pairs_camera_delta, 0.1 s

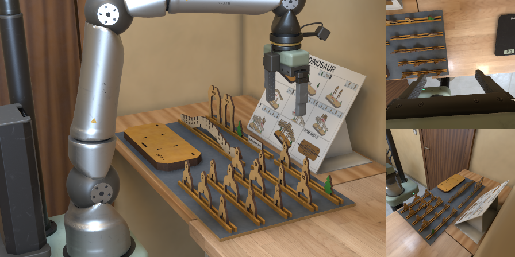R 199 -56 1393, 3 94 34, 42 30 -86, 110. Base. Camera 750, -3 -94 -34

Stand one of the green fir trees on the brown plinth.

noop
